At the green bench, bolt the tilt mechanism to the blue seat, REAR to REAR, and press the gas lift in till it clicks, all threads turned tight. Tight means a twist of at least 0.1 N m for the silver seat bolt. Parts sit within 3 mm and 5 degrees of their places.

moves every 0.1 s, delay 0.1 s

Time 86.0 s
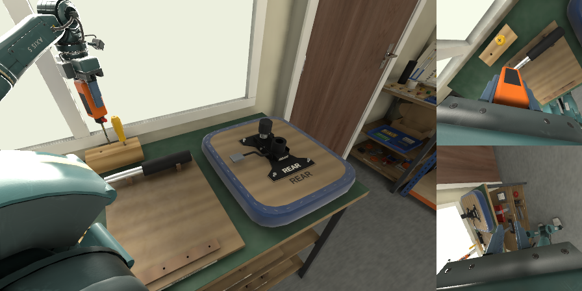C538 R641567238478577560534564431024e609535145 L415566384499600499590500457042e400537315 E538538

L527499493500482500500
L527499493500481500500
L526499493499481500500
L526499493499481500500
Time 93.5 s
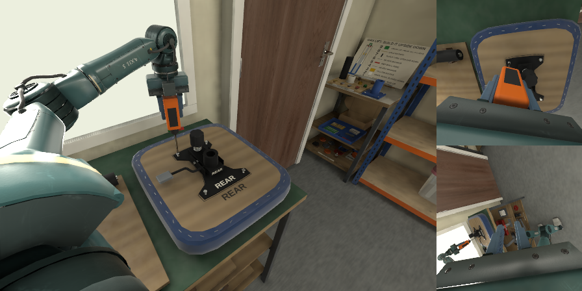C538 R641567238478577560534564431024e609535145 L466579390500600499596500529042e422544334 E538538

L499510501
hold
L499510500
hold
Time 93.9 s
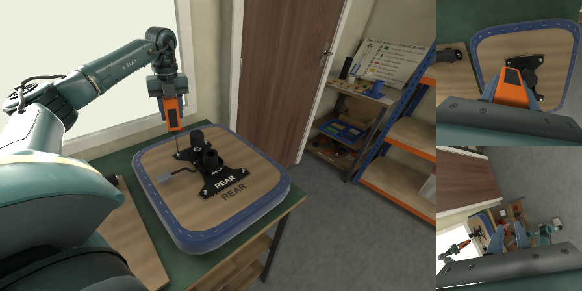C538 R641567238478577560534564431024e609535145 L466580390501600499596500529042e421544334 E538538

hold
L499510501
hold
hold
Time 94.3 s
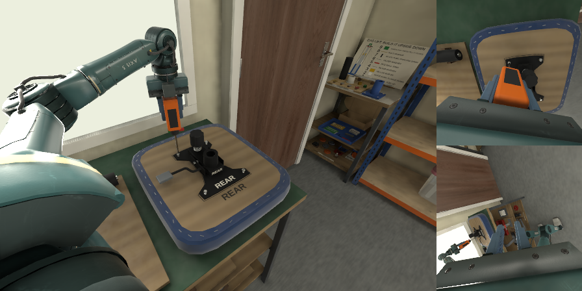C538 R641567238478577560534564431024e609535145 L466580390501600499596500529042e421544334 E538538

hold
hold
L499510501
hold
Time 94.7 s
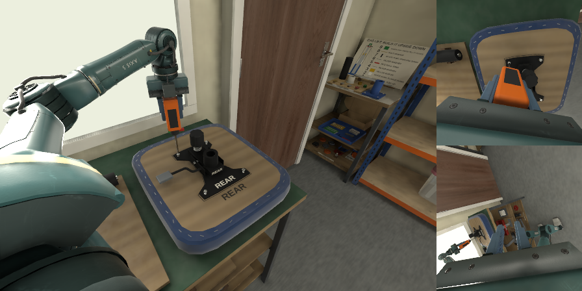C538 R641567238478577560534564431024e609535145 L466580390501600499596500529042e421544334 E538538

L499511500
hold
hold
L499511501499501501500
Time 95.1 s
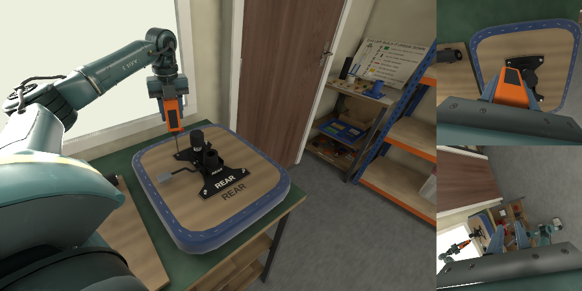C538 R641567238478577560534564431024e609535145 L466580390501600499596500529042e421544334 E538538

L499511501
hold
hold
L499511501
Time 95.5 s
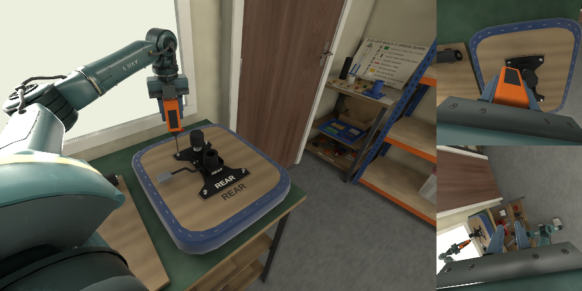C538 R641567238478577560534564431024e609535145 L466581390500600499596500528042e421544334 E538538

hold
L499511500
hold
L498511501
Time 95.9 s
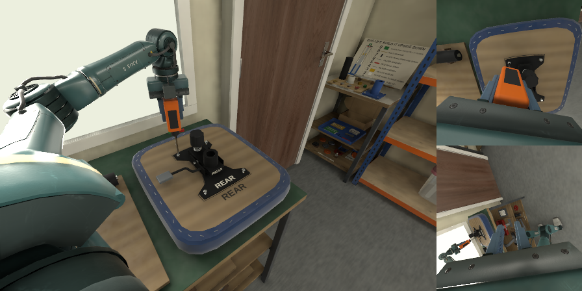C538 R641567238478577560534564431024e609535145 L466581390500600499596500528042e421545334 E538538

L499511501499501500500
L499511501
L499511500
hold
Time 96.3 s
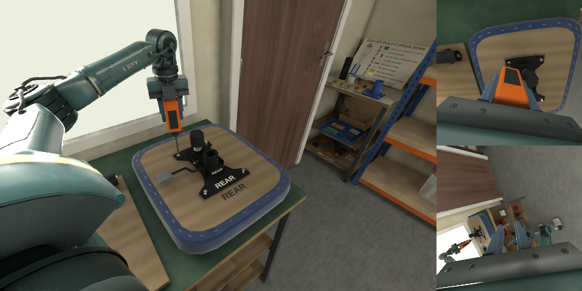C538 R641567238478577560534564431024e609535145 L466581390501600499596500528042e421545334 E538538

L499511500
L499511501
hold
hold
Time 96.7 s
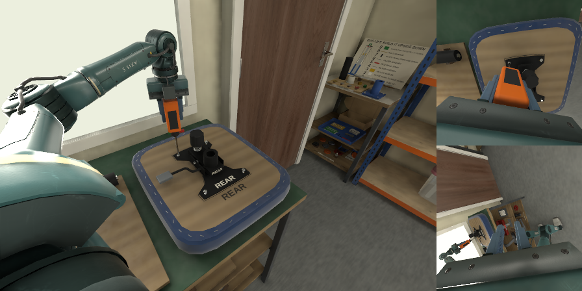C538 R641567238478577560534564431024e609535145 L466581390501600499596499528042e421545334 E538538

L500501502500500500500
hold
hold
hold
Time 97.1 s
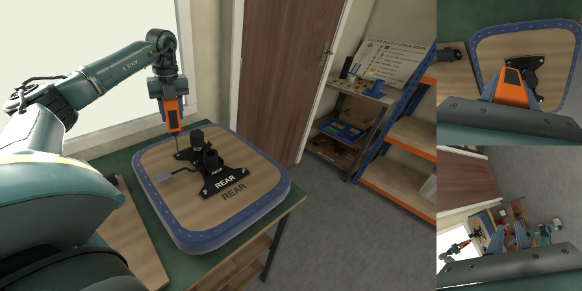C538 R641567238478577560534564431024e609535145 L466581390501600498595500530042e421544333 E538538

hold
L499501501501497500500
L499501500501492500500
L500501500501492500500
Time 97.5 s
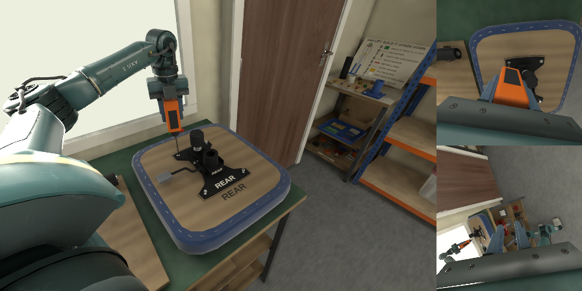C538 R641567238478577560534564431024e609535145 L466581390501600498594500533042e421545333 E538538

L500501501
hold
hold
hold
L500498501
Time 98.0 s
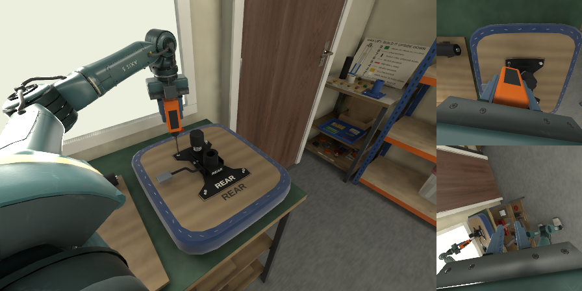C538 R641567238478577560534564431024e609535145 L466581390501600499592500538042e421545333 E538538

L500495501
L502489503501501500500
L504484507501502500500
L508483516500504500500
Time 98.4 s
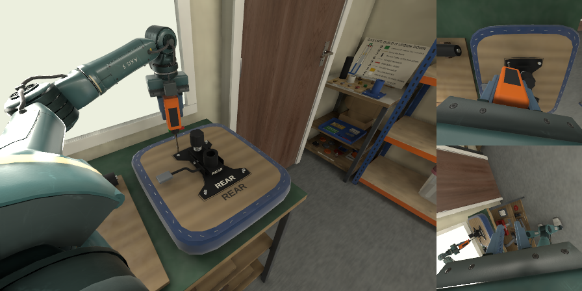C538 R641567238478577560534564431024e609535145 L467578391501600499593499537042e423544334 E538538

L513484526500505500500
L521487531500506501500
L529489530501506501500
L536492523501505500500
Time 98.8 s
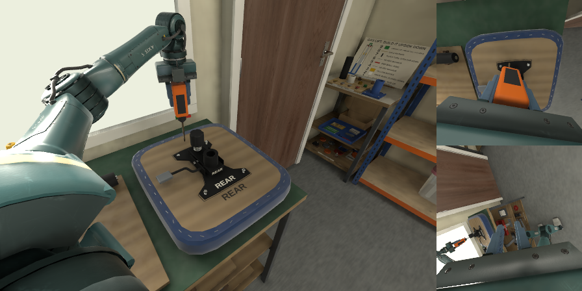C538 R641567238478577560534564431024e609535144 L475573403500600499595500530042e440541341 E538538

L539496516501503500500
L535500509
L527503505
L515504501
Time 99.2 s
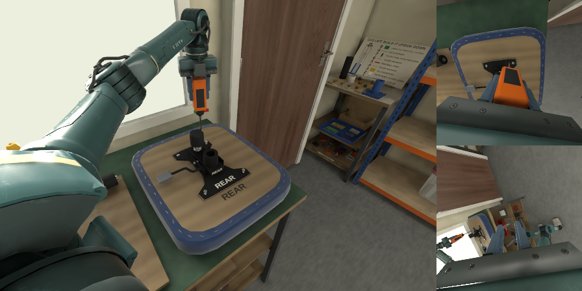C538 R641567238478577560534564431024e609535145 L488573408500600499596500527042e455538344 E538538

L506504500
L501502500
hold
hold
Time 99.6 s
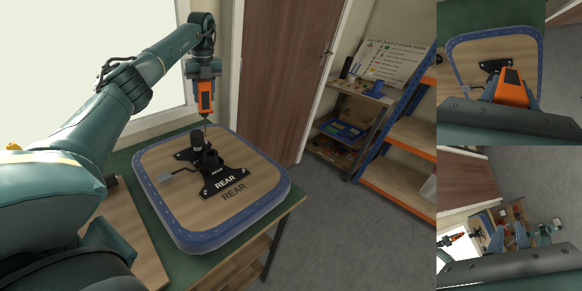C538 R641567238478577560534564431024e609535145 L490574408500600499596500527042e457538344 E538538

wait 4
L500501499
L501503499
L501506499
L501508499
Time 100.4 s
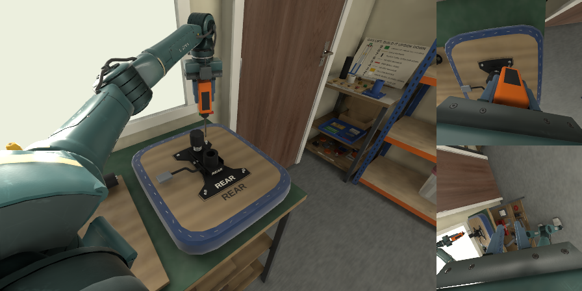C538 R641567238478577560534564431024e609535145 L491575408500600500596500527042e456539344 E538538

L500508499
L500506499
L500503499
L501502500
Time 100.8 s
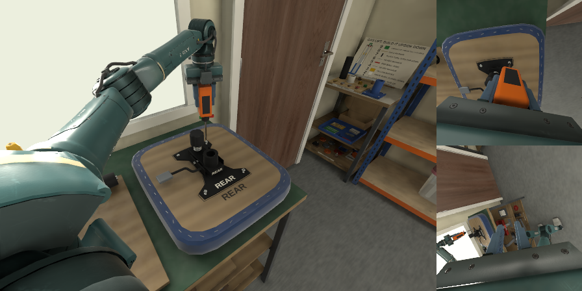C538 R641567238478577560534564431024e609535145 L491578407500600499596500527042e455541344 E538538

hold
hold
hold
L499499499
L500501499
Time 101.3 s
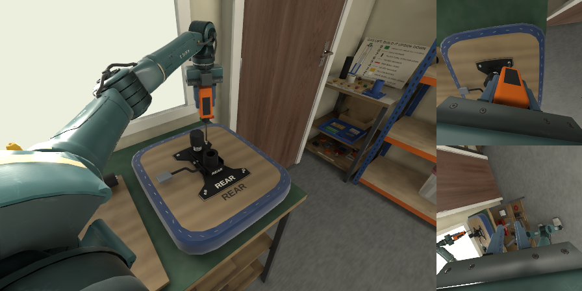C538 R641567238478577560534564431024e609535145 L491579407500600499596500527042e456541344 E538538

L500504499
L500506500500501500500
L498508500
L498510500
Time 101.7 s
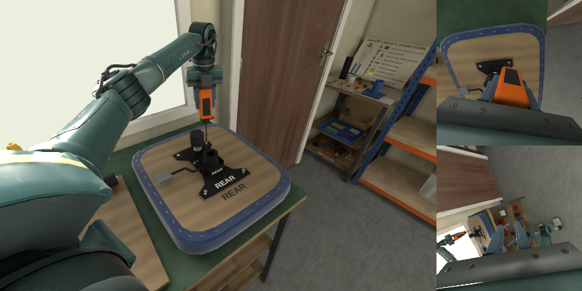C538 R641567238478577560534564431024e609535145 L491579407500600500596500527042e455542344 E538538

L498511500
L498512500
hold
hold
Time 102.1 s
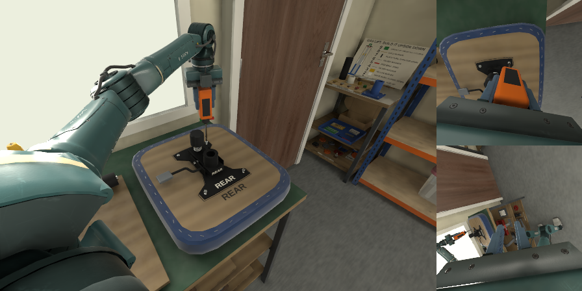C538 R641567238478577560534564431024e609535145 L491579408501600501596499527042e454542344 E538538

hold
hold
L498511501
L497512501
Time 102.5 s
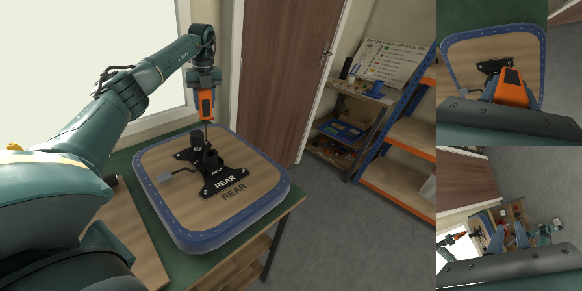C538 R641567238478577560534564431024e609535145 L490580407501600500596499527042e454542344 E538538

L497513501
hold
L498514500
hold
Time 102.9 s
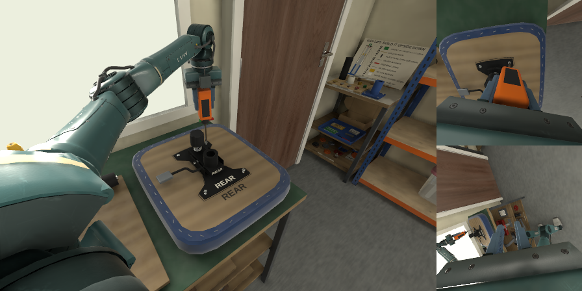C538 R641567238478577560534564431024e609535145 L490580407501600500596499526042e453542344 E538538

L499514500
L500514500
L501515500498501501500
hold
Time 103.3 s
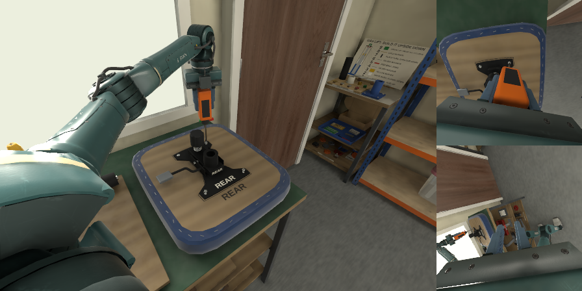C538 R641567238478577560534564431024e609535145 L490580407501600501596499527042e453543344 E538538

L501514501
L501514502
hold
L500514502
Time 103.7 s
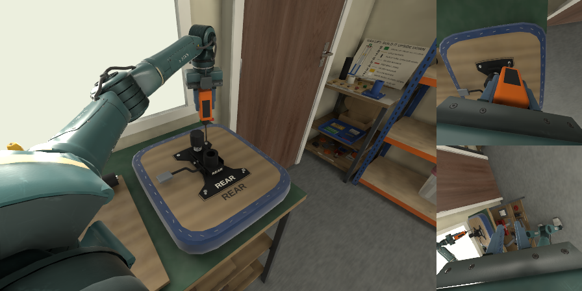C538 R641567238478577560534564431024e609535145 L491581407500600500597500526042e455542344 E538538

L500514503
L499514503
L499514503
L498514502
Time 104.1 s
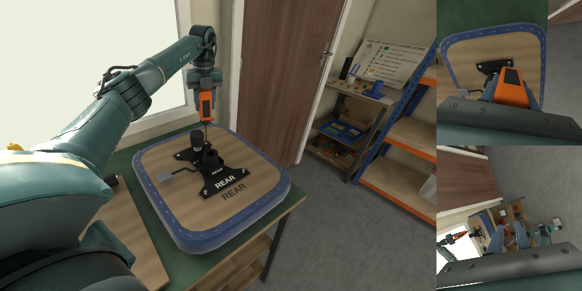C538 R641567238478577560534564431024e609535145 L491581408500600499597500526042e455542344 E538538

L498515502500501500500
L497514502
L498514502
L499515501
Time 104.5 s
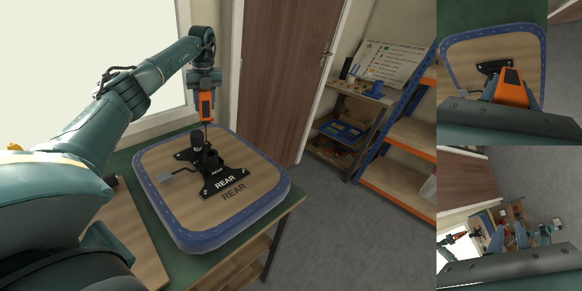C538 R641567238478577560534564431024e609535145 L490581408501600499597499525042e455542344 E538538

hold
hold
L499514501
hold
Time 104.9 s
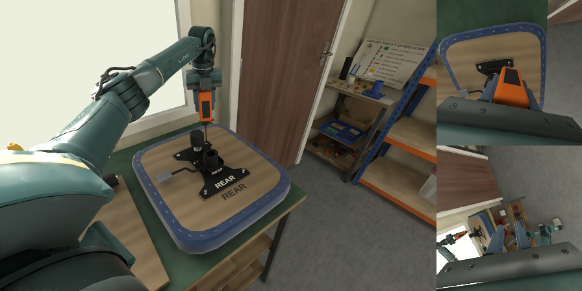C538 R641567238478577560534564431024e609535145 L490581408501600500597499525042e454543344 E538538

hold
L500501502500501500500
hold
hold
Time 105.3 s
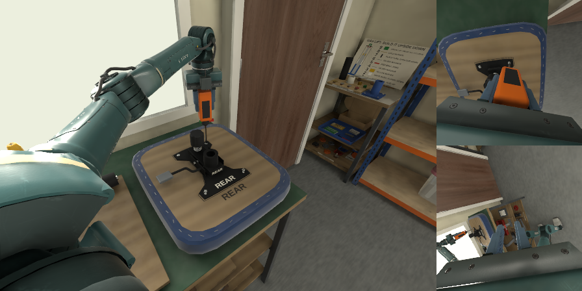C538 R641567238478577560534564431024e609535145 L490581407501600499596499527042e454542344 E538538

hold
hold
L500501501501495500500
L500501501501490500500
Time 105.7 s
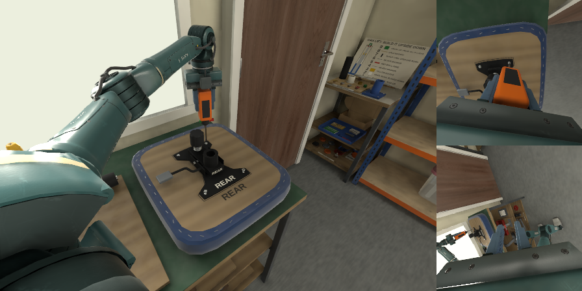C538 R641567238478577560534564431024e609535145 L490581407501600499596499527042e454542344 E538538

L500501501501492500500
hold
L500501501500499500500
hold
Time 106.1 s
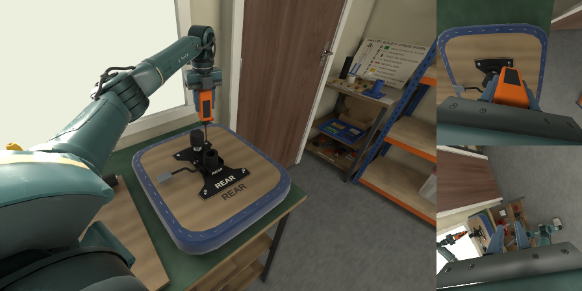C538 R641567238478577560534564431024e609535145 L490581407501600499593499536042e454543344 E538538

hold
hold
L500498500
L500495500
L501488500
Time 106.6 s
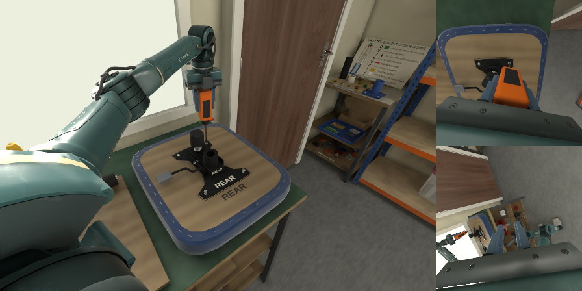C538 R641567238478577560534564431024e609535144 L490581407501600499593499536042e454542343 E538538

L502482498
L507479491501501500500
L513480485
L521482477500501500500
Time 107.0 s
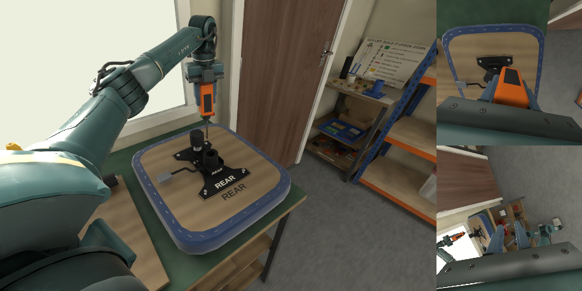C538 R641567238478577560534564431024e609535145 L493573404501600500594499535042e454540343 E538538

L526486470499502500500
Re500500500 L530491465e495495499
L532495463500502500500e495489499
L534498461500502500500e498487500
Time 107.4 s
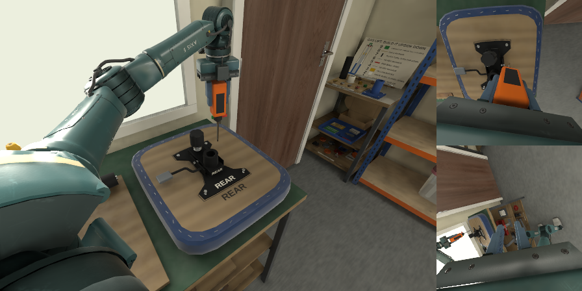C538 R641567238478577560534564431024e609535145 L505569390500600500594499533042e452538343 E538538

L534500460499503500500e503490500
L533501462e506494500
L530504465499502500500e510500501
L524505473e510501501
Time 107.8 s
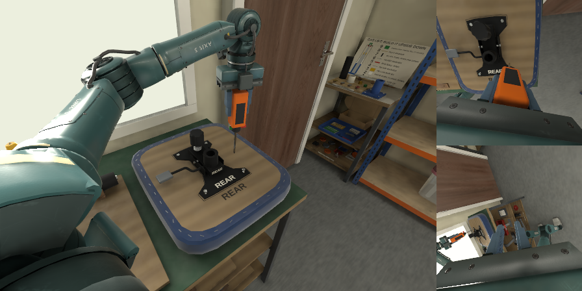C538 R641567238478577560534564431024e609535145 L519570375500600500595500530042e454536343 E538538

L517507481500501500500
L509507490
L504505496
hold
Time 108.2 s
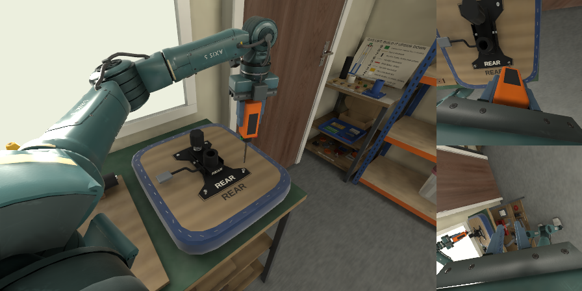C538 R641567238478577560534564431024e609535145 L523573370500600500596500529042e456537344 E538538

L500500500
hold
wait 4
L500501499
L500503499
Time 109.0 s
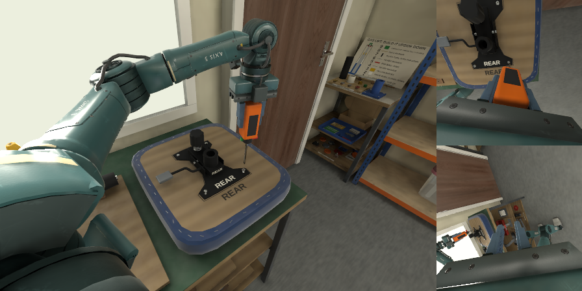C538 R641567238478577560534564431024e609535145 L523574369500600500596500529042e455537344 E538538

L499506498
L499507498
L499508498
L500506499
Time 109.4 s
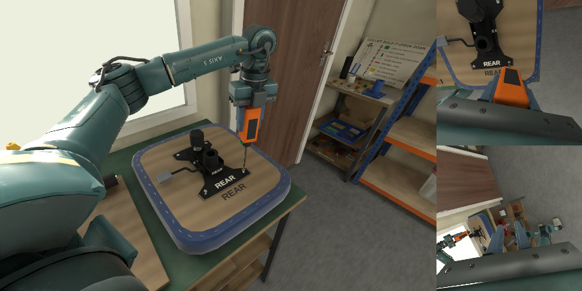C538 R641567238478577560534564431024e609535145 L523577369500600500596500529042e455539344 E538538

L500504500
L500502500
hold
hold
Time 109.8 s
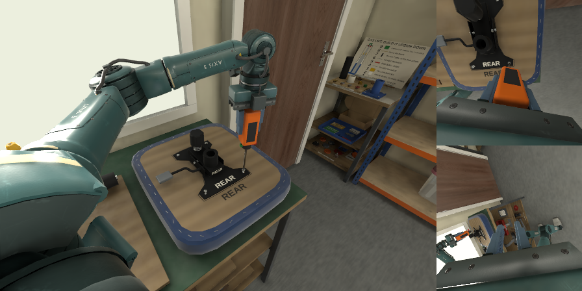C538 R641567238478577560534564431024e609535145 L523579369500600500596500529042e454539344 E538538

hold
L500500500
L500503500
L499506500
L499508499
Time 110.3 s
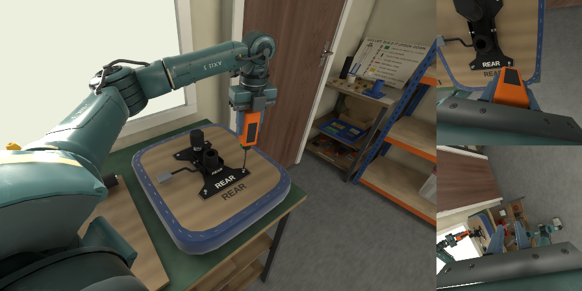C538 R641567238478577560534564431024e609535145 L523579369500600500596500529042e454540344 E538538

L499509500
L499511500499501501500
L499511501
L499512500
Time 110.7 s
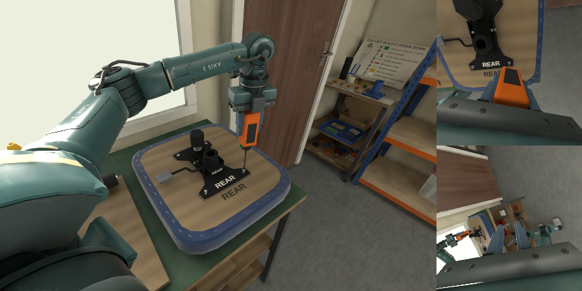C538 R641567238478577560534564431024e609535145 L523579369501600500596499528042e454540344 E538538

hold
hold
hold
hold
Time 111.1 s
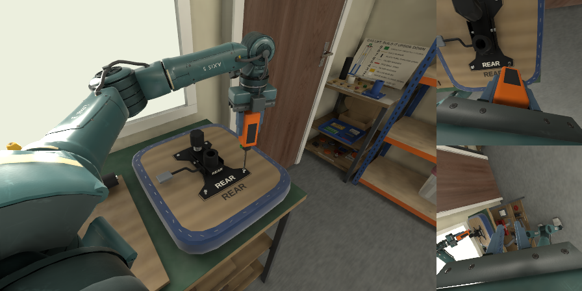C538 R641567238478577560534564431024e609535145 L523580369501600500596499528042e454540344 E538538

L499510501
L499511501
L498512502
L498513502
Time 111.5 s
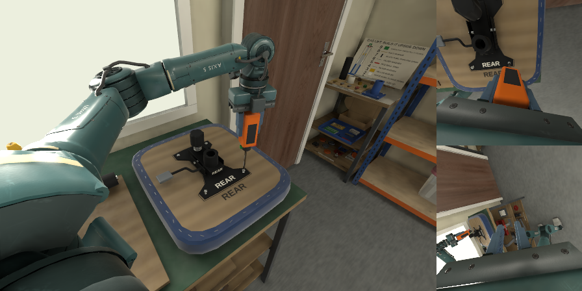C538 R641567238478577560534564431024e609535145 L523580369501600500596499528042e454540344 E538538

L497514502
L497514501
L497514500
L498514499
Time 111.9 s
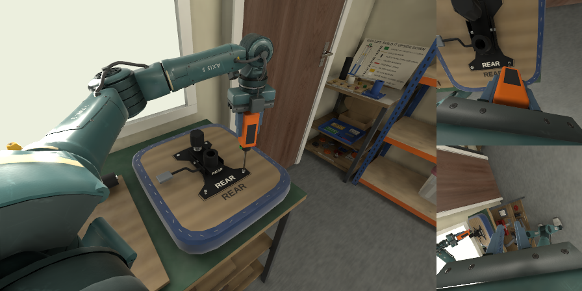C538 R641567238478577560534564431024e609535145 L523580369501600499596499528042e454540344 E538538

L498514499
L499514499499501502500
L499514499
L500514499
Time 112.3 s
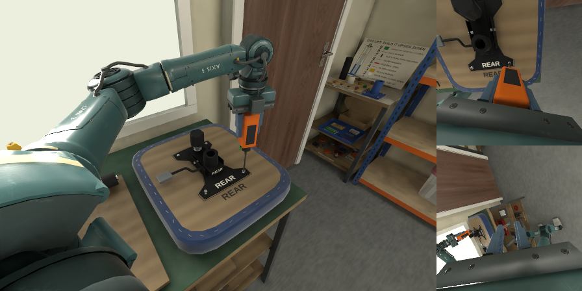C538 R641567238478577560534564431024e609535145 L523581369501600501596499527042e453541344 E538538

L500514499
L501514500
hold
L501514501
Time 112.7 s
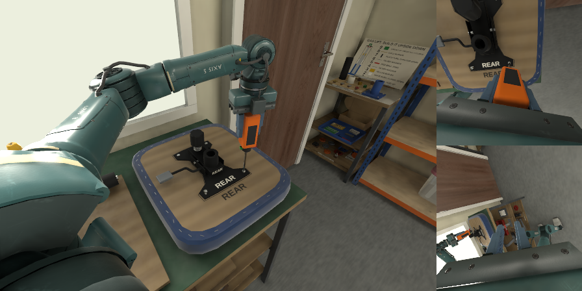C538 R641567238478577560534564431024e609535145 L524581369500600501596500527042e454541344 E538538

L500514502
L500514502
L499514502
L499514502
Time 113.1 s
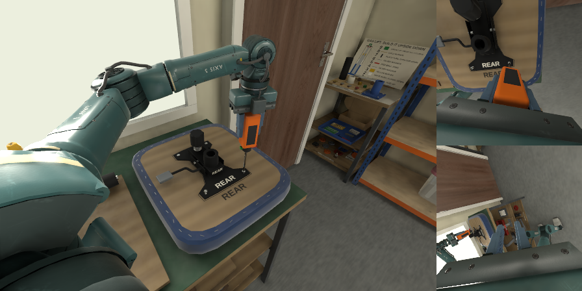C538 R641567238478577560534564431024e609535145 L524581369500600499596500527042e455541344 E538538

L499514502500501500500
L498514501
L498514500
hold
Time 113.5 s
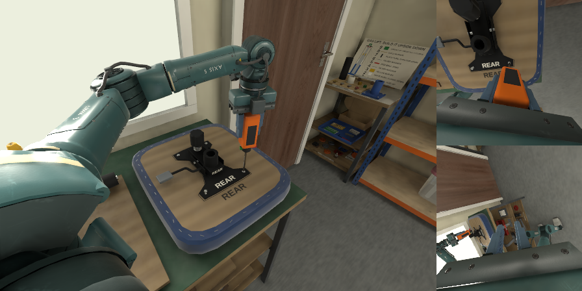C538 R641567238478577560534564431024e609535145 L523581369501600500596500527042e454541344 E538538

hold
hold
hold
hold
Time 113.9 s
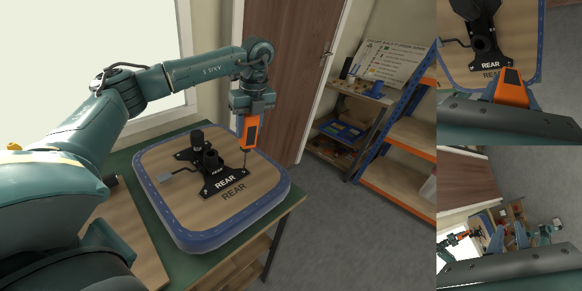C538 R641567238478577560534564431024e609535145 L523581369501600500596499528042e454541344 E538538

hold
hold
hold
L499512501
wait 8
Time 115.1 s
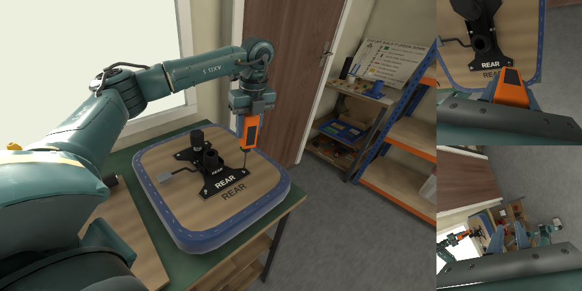C538 R641567238478577560534564431024e609535145 L523581369501600500596499528042e454541344 E538538

hold
L499513500500502501500
hold
L499512501
L499512501499503501500
hold
hold
hold
L499513500
hold
L499512500
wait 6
L499513501
hold
L499512500
L499512500500503501500
